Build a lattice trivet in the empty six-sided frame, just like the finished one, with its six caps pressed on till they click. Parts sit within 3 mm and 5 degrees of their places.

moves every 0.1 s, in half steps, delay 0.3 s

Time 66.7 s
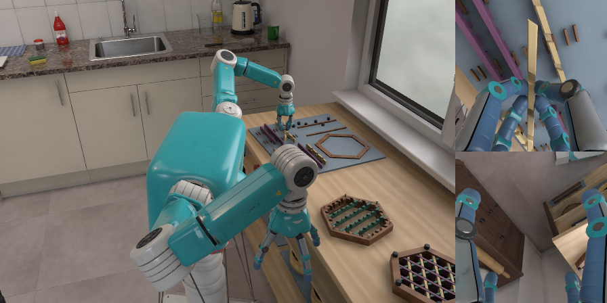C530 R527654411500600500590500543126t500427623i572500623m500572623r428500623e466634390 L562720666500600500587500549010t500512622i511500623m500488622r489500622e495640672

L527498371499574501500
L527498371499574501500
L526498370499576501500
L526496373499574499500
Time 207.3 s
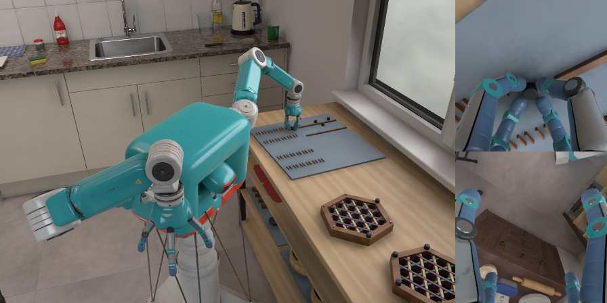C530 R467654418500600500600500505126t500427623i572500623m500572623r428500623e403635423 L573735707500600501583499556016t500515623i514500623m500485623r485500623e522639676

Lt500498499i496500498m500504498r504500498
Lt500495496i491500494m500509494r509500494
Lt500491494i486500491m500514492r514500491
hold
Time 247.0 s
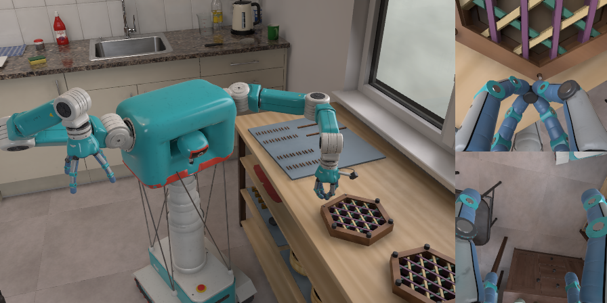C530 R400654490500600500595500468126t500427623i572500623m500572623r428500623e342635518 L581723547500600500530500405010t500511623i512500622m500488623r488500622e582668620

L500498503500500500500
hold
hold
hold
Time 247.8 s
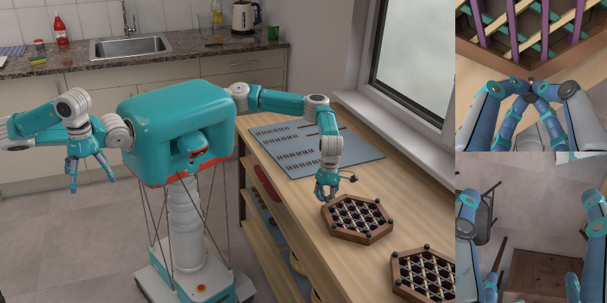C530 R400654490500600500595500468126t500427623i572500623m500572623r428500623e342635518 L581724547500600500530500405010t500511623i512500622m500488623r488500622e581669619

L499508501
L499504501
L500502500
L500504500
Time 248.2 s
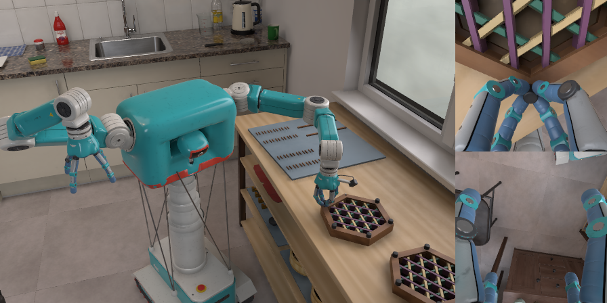C530 R400654490500600500595500468126t500427623i572500623m500572623r428500623e342635518 L580728547500600500530500405010t500511623i512500622m500488623r488500622e581671619

L499504501
L499504501i489499495
hold
hold
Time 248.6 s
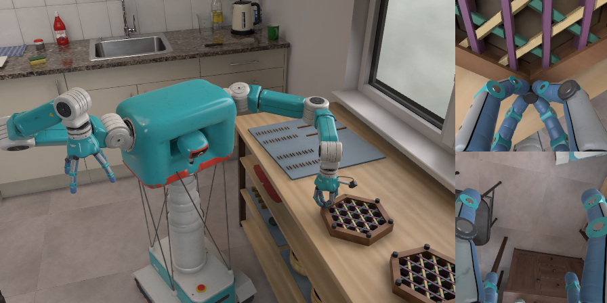C530 R400654490500600500595500468126t500427623i572500623m500572623r428500623e342635518 L580730546500600500530500405010t500511623i512500622m500488623r488500622e581672619

hold
Lt500496498i494500497m500506497r506500497
Lt500499500i499500500m500501500r501500500
Lt500501500i502500500m500499500r499500500
Lt500503500i503500500m500498500r497500500
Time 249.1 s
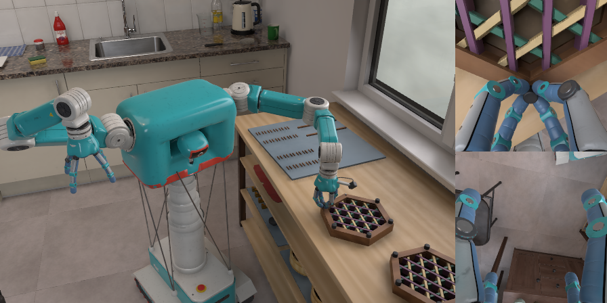C530 R400654490500600500595500468126t500427623i572500623m500572623r428500623e342635518 L580730546500600500530500405010t500511623i512500623m500488623r488500622e581672619

Lt500503499i503500499m500497499r497500499
hold
Lt500502500i502500500
Lm500499501r499500501
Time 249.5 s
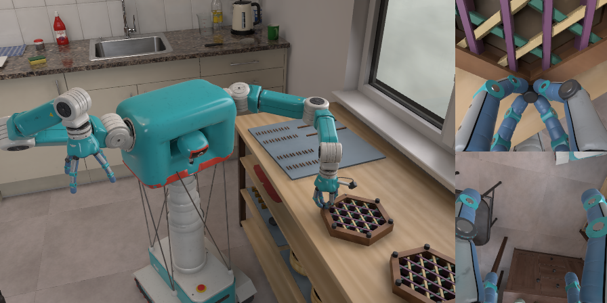C530 R400654490500600500595500468126t500427623i572500623m500572623r428500623e342635518 L580730546500600500530500405015t500514623i514500623m500486623r486500623e581672619

L499490501t500502501m500499501r499500501
L499476501r499500501
L499472501t500496500i496500500m500505500r504500500
L499480501t500495500r505500500
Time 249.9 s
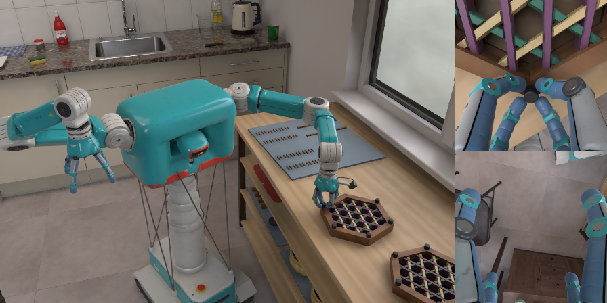C530 R400654490500600500595500468126t500427623i572500623m500572623r428500623e342635518 L580729547500600500530500405019t500516623i516500623m500483623r484500623e581672619

Lt500495500i496500500m500505500r505500500
Lt500495500i496500500m500505500r505500500
Lt500495500i496500500m500505500r505500500
L500500503t500495500i496500500m500506500r505500500
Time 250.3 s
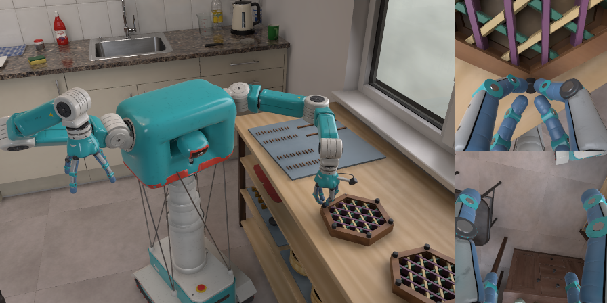C530 R400654490500600500595500468126t500427623i572500623m500572623r428500623e342635518 L580726547500600500530500405011t500512623i513500623m500488623r488500623e581670619

L500502503t500495500i495500500m500506500r506500500
L499506501t500495500i495500500m500506500r506500500
L500508500i495500500m500505499r506500499
L500512500t500497499i496500499r505500498
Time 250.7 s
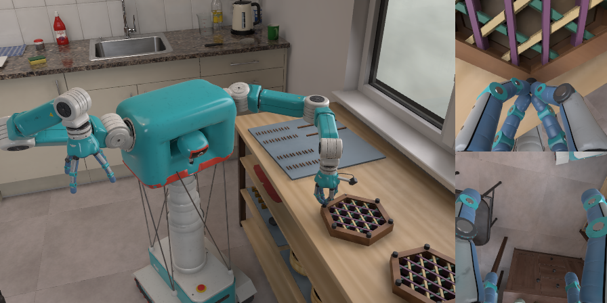C530 R400654490500600500595500468126t500427623i572500623m500572623r428500623e342635518 L580726547500600500530500405002t500507624i510500623m500492624r491500624e581670619

L500514500t500494496i493500495m500509494r510500494
L501514501t500492495i490500494m500512493r512500493
Li490500494
hold
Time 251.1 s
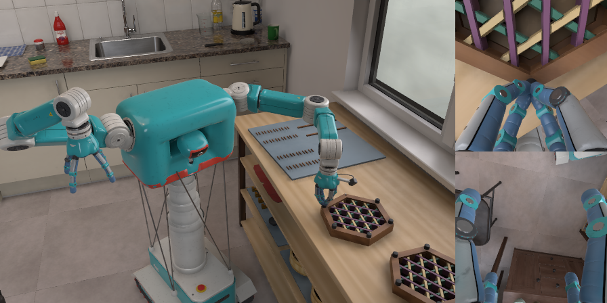C530 R399654490500600500595500468126t500427623i572500623m500572623r428500623e342635518 L580727547500600499530499405001t500507624i508500624m500492625r492500625e581671619

hold
L501502501t500494496i492500495m500510494r510500494
L500490503t500501498i500500498m500502497r502500497
L502480510500498500500t500510499i508500499m500492498r492500498
L504474522500494500500t500513500i511500500m500488499r489500499
L507482546500486500500m500489500r490500500
L512492573500478500500t500505500
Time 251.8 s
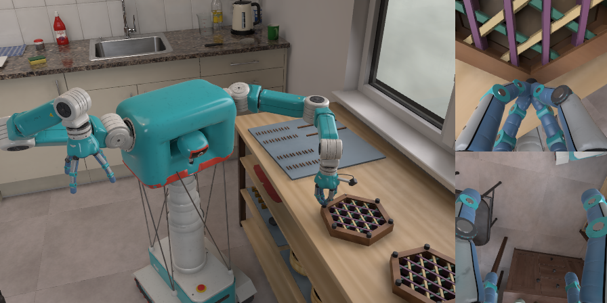C530 R400654490500600500595500468126t500427623i572500623m500572623r428500623e342635518 L581725547500600500531500405004t500509623i510500622m500492623r491500623e582670620

L519498601500470500500
L523498621500462500500
L525498630501460501500
L524498632501460501500
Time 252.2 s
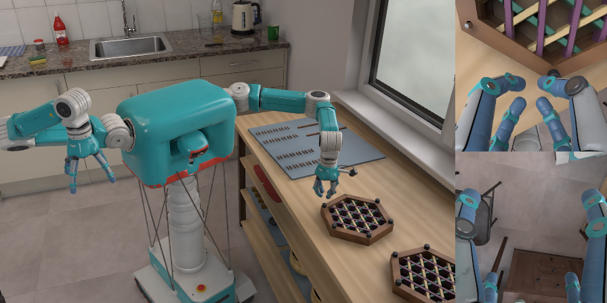C530 R400654490500600500595500468126t500427623i572500623m500572623r428500623e342635518 L583723562500600500545499411024t500519623i519500623m500481623r482500623e586667635

L524498632500458500500
L525498633500458500500
L525496630501460501500
L525498630500460503500
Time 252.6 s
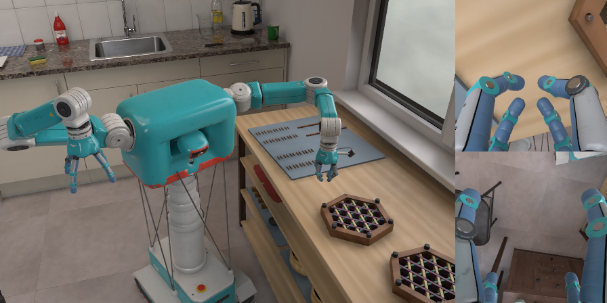C530 R400654490500600500595500468126t500427623i572500623m500572623r428500623e342635518 L589723591501600500571499429025t500519623i519500623m500481623r481500623e585661663

L525498633500458500500
L525498633500458500500
L525498633500460500500
L527498635501460501500e433442550
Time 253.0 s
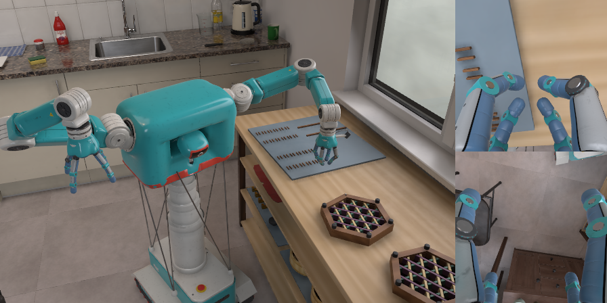C530 R400654490500600500595500468126t500427623i572500623m500572623r428500623e342635518 L594723620500600500589500454025t500519623i519500623m500481623r481500623e574647686

L527496632501458501500e440454540
L527498632500458500500e445462531
L525498633500460500500
L525498633500460500500
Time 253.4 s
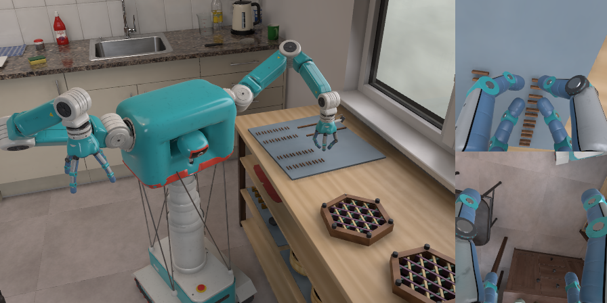C530 R400654490500600500595500468126t500427623i572500623m500572623r428500623e342635518 L600723649500600500599500484025t500519623i519500623m500481623r481500623e559634697

L525498633500458500500
L527498632500458500500
L527498632501460499500
L525498628503462500500e499512510
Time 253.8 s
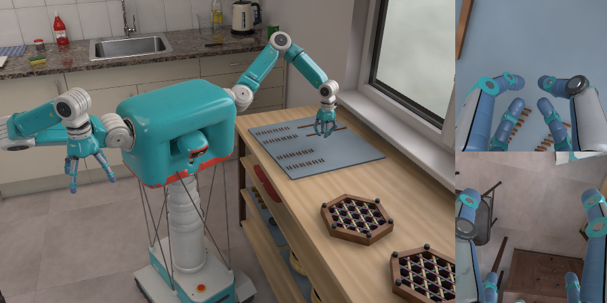C530 R400654490500600500595500468126t500427623i572500623m500572623r428500623e342635518 L605723674500600500599500512025t500519623i519500623m500481623r481500623e550629701

L522498616501464501500
L518500594500470500500
L512508565501480499500
L508516539500488500500
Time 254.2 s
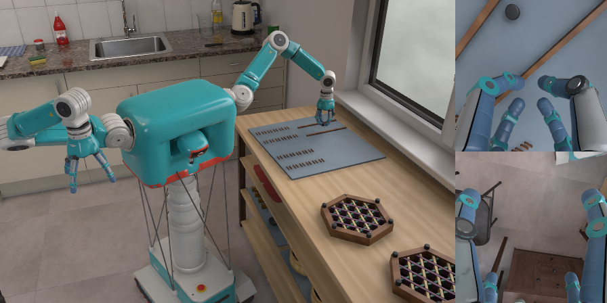C530 R400654490500600500595500468126t500427623i572500623m500572623r428500623e342635518 L610723702500600500591500541025t500519623i519500623m500481623r481500623e550631703

L502520518500494500500
L500520506
L500512500
hold
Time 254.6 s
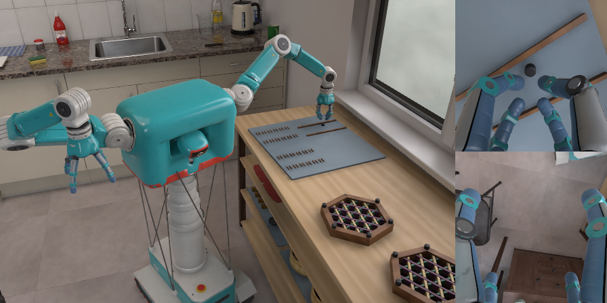C530 R400654490500600500595500468126t500427623i572500623m500572623r428500623e342635518 L613726715500600500585500553025t500519623i519500623m500481623r481500623e553634703

hold
hold
L500508500
L501518499
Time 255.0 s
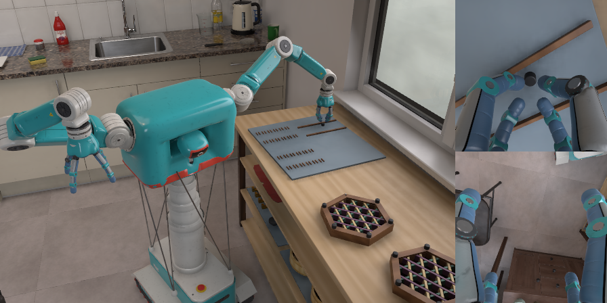C530 R400654490500600500595500468126t500427623i572500623m500572623r428500623e342635518 L613728715500600500585500553025t500519623i519500623m500481623r481500623e554635702

L501522499
L500520500
L504516496
L505510491
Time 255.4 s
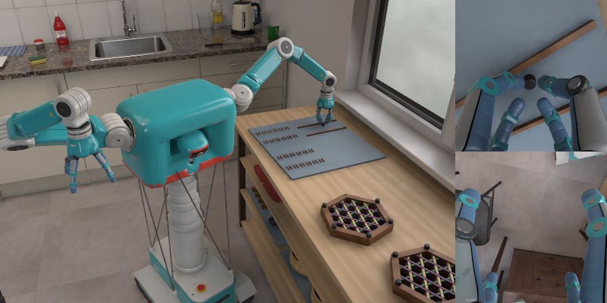C530 R400654490500600500595500468126t500427623i572500623m500572623r428500623e342635518 L613732715500600500585500553025t500519623i519500623m500481623r481500623e555636702

L505506491
L503504494t500496500i496500500m500504500r504500500
L503502497t500495500r505500500
Li495500500m500505500r505500500
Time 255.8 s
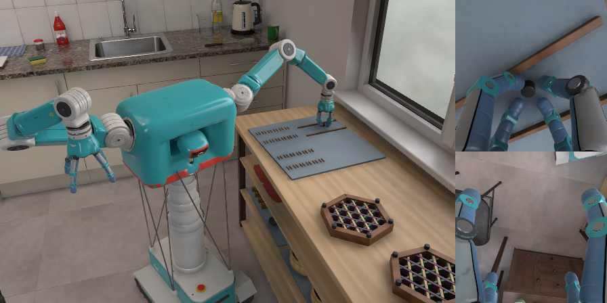C530 R400654490500600500595500468126t500427623i572500623m500572623r428500623e342635518 L614735713500600500585500553025t500519623i519500623m500481623r481500623e557637701

L500500500t500495500i495500500m500505500r505500500
Lt500495500i495500500m500505500r505500500
L499498501t500495500i495500500m500505500r505500500
Lt500498499i496500498m500504498r504500498
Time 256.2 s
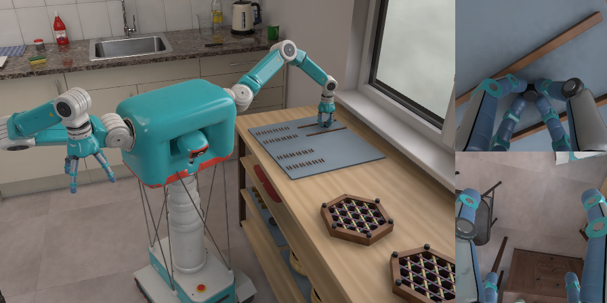C530 R400654490500600500595500468126t500427623i572500623m500572623r428500623e342635518 L614735713500600500585500553015t500514623i514500623m500485623r486500623e558638701

Lt500495497i491500495m500509495r509500495
Lt500492494i487500491m500514491r514500491
L500496500i487500492m500513492
L500480500t500492495i488500493m500512493r512500493
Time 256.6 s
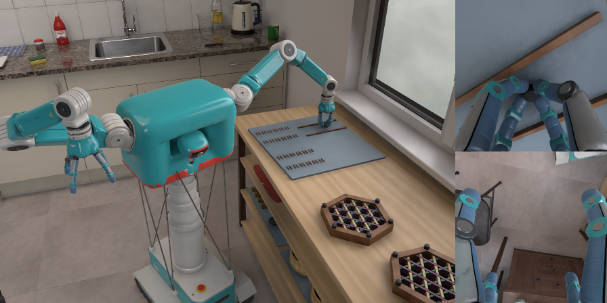C530 R400654490500600500595500468126t500427623i572500623m500572623r428500623e342635518 L614735713500600500585500553011t500512623i512500623m500487623r488500623e558638701

L499460499m500511494
L498444487500504500500
L497440473500510500500
L496456448500516500500e478482507
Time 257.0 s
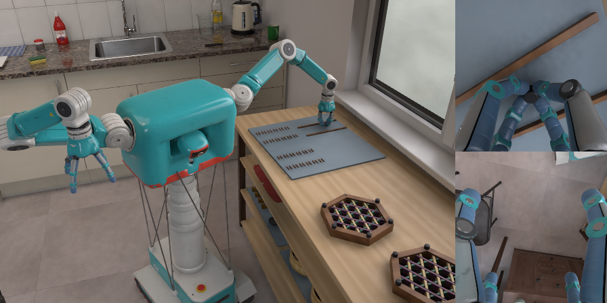C530 R400654490500600500595500468126t500427623i572500623m500572623r428500623e342635518 L614730712500600500585500553010t500512622i512500622m500488622r488500623e556636701

L495478422500524500500e486490504
L493492400500532500500
L491496382500538500500
L489498375499540501500
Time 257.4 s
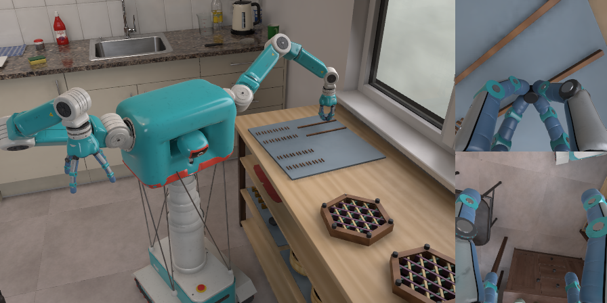C530 R400654490500600500595500468126t500427623i572500623m500572623r428500623e342635518 L613722699500600500592500540010t500512622i512500622m500488622r488500623e551632702

L489498372499542501500
L491498373500540500500
L491498370500540500500
L489498372500540500500
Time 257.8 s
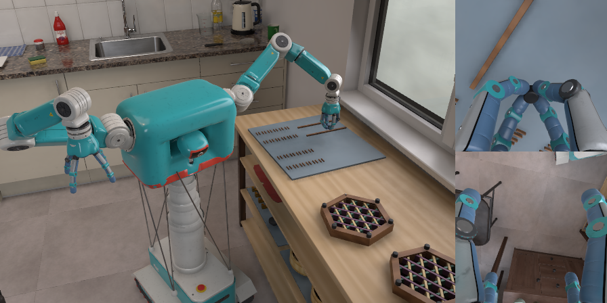C530 R400654490500600500595500468126t500427623i572500623m500572623r428500623e342635518 L612722675500600500599500514010t500512622i512500622m500488622r488500623e554632700

L489498372497542500500
L491498373497542500500
L489496372500540500500
L489498375500540500500
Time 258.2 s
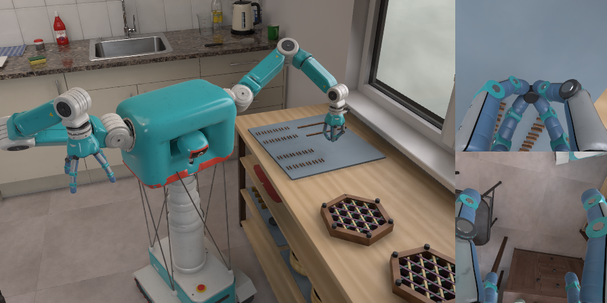C530 R400654490500600500595500468126t500427623i572500623m500572623r428500623e342635518 L609722643500600500598500479010t500512622i512500622m500488622r488500623e564638694

L491498373500540500500e557552428
L491498373499540499500
L489496372499542499500
L489498375500540500500
